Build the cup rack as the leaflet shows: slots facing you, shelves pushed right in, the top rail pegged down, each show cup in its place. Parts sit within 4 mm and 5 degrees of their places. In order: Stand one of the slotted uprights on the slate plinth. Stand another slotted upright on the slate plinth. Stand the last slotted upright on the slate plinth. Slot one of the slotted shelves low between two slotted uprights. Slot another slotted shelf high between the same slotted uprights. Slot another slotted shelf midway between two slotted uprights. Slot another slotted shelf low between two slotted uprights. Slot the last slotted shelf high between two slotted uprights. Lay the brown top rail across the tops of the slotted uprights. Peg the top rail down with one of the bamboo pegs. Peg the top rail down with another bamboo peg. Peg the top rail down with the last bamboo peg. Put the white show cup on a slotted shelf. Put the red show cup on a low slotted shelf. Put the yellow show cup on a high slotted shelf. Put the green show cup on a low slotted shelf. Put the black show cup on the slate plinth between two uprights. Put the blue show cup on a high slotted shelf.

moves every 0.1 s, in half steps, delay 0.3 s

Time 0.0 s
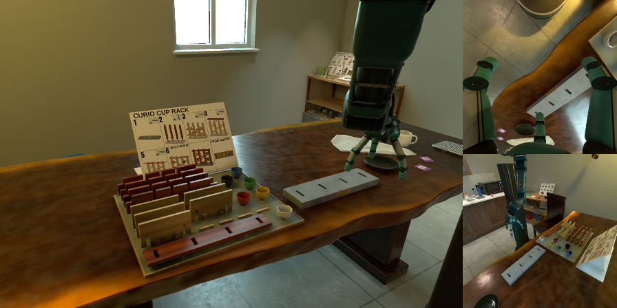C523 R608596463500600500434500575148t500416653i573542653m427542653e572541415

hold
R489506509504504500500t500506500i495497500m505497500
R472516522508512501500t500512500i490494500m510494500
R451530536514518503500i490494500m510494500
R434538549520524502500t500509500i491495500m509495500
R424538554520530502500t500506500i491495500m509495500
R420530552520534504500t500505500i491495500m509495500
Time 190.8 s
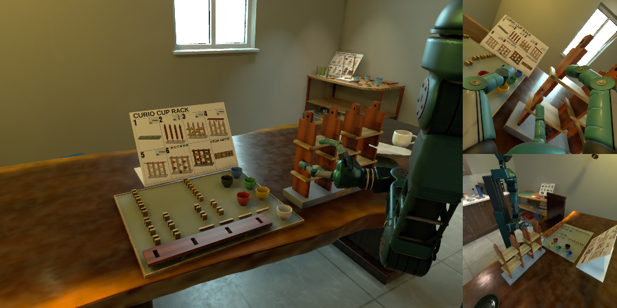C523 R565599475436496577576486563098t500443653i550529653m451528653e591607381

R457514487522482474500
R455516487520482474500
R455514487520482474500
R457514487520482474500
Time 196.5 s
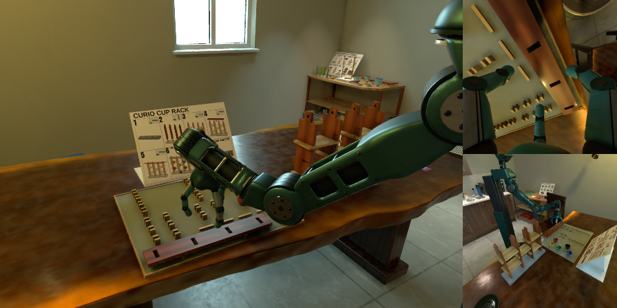C523 R485624440500600500447500415098t500443653i550529653m451528653e530584393

R500552500500498502500
R500544500
R500534500
R500530500
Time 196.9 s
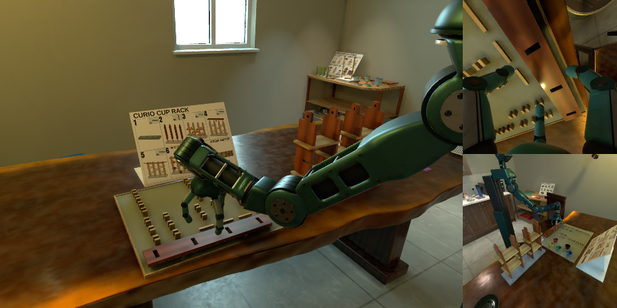C523 R485633440500600500447500415098t500443653i550529653m451528653e532585392

R500528500
R500516500
hold
hold
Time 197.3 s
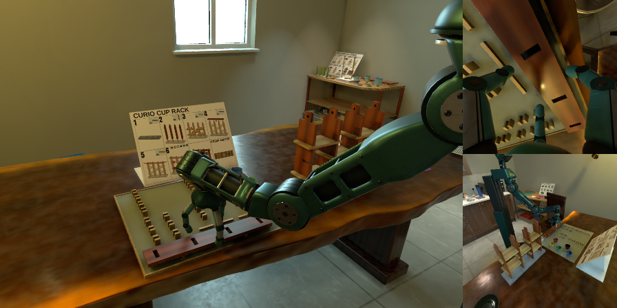C523 R485641440500600500448500415098t500443653i550529653m451528653e533586391

Rt500506500i496498500m505497500
Rt500511500i491495500m510494500
Rt500512500i490494500m510494500
Rt500511500i490494500m510494500
R500500500t500512500i502501500m510494500
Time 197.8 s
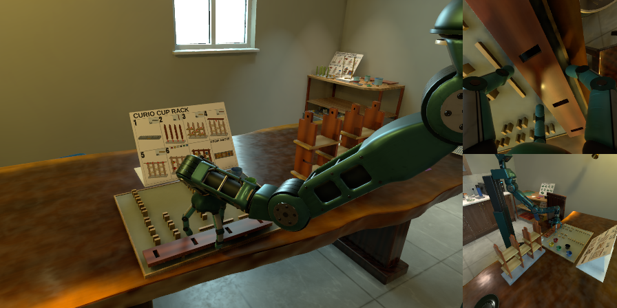C523 R485642440499600500448500415093t500446653i548528653m453527653e533586391

Rt500499500m511494500
Rt500497500m511494500
Rt500507498i492495499m506496498
Rt500523494i474485494m520489492
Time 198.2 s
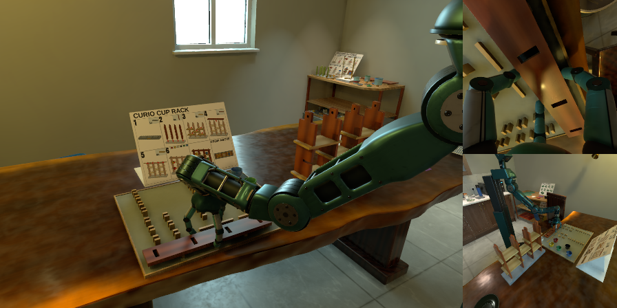C523 R485642440499600500448500415073t500459653i545526653m463521653e533586391

Rt500534488i459476485m532482482
Rt500530487i456474482m535480479
Rt500524489m529483482
R500488500t500517492m523487486
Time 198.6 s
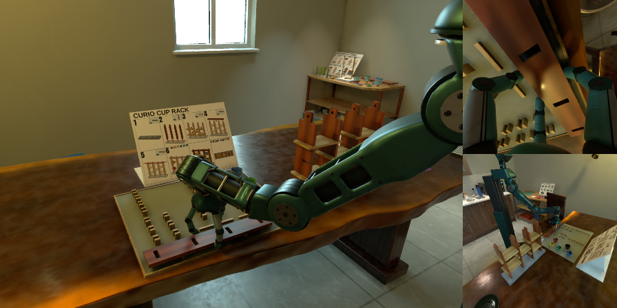C523 R485642440500600500448500415062t500467651i546526653m472516651e533586391

R500470500t500512495m521488488
R500452502i451472481
R498436506t500512494
R500426522500500502500
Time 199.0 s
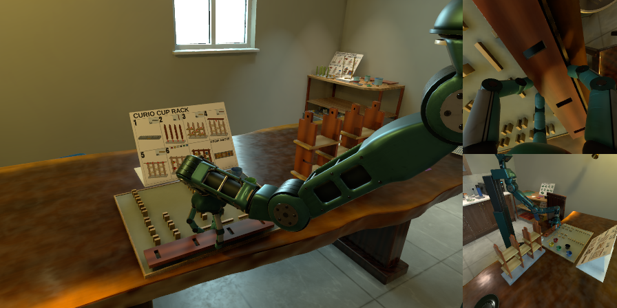C523 R485641440500600500448500415049t500480646i550529653m482510647e533586391

R500420548500498504500
R501416570500496506500
R502418578500494506500
R508420578500496506500
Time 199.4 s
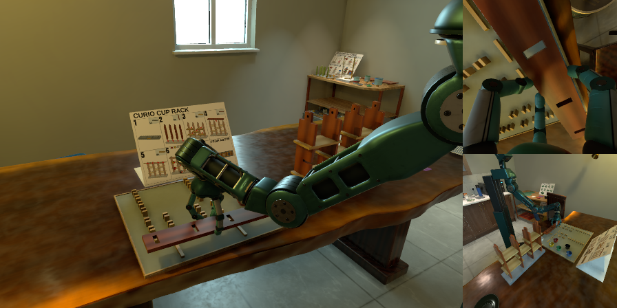C523 R485627443498600500448499414049t500480647i550529653m482510647e531583395

R514420575502496506500
R520420577504496506500
R526420574504496506500m521489488
R532420574504496506500m521489488
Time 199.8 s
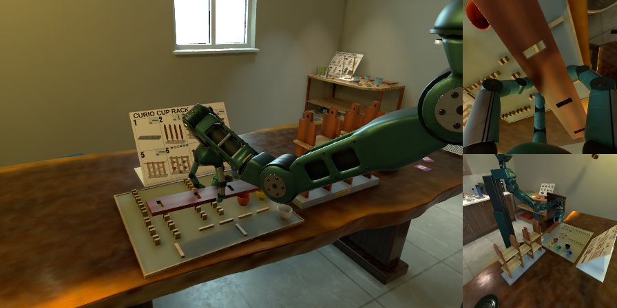C523 R485609460494600501451497413049t500480647i550529653m482510647e529573406

R537422571506498506500m521490488
R543424569506498506500m521490487
R547426567506498504500m521490487
R553428564506498502500m521490488
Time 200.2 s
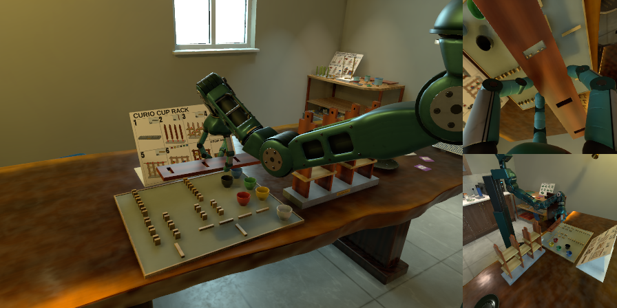C523 R491593476489599504454498411049t500480647i550529653m482510647e531563417

R561430560506498502500m521490488
R568432557506500502500m521490488
R572434557506500500500m521490488
R578440552m521490488
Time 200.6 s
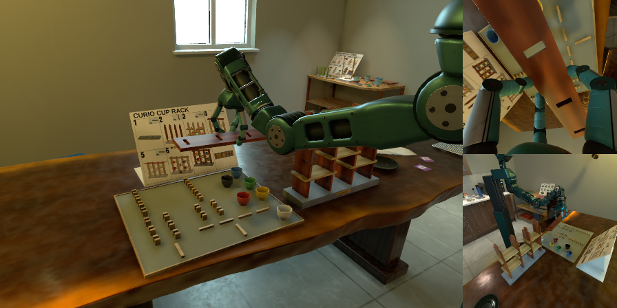C523 R502577490487599508456501410049t500480647i550529653m482510647e536554426

R582444548504500498500i451472481m521490488
R588450544i451472481m522491488
R593454539502502496500i451472481m522491488
R599460535502502494500i451472481m522491488
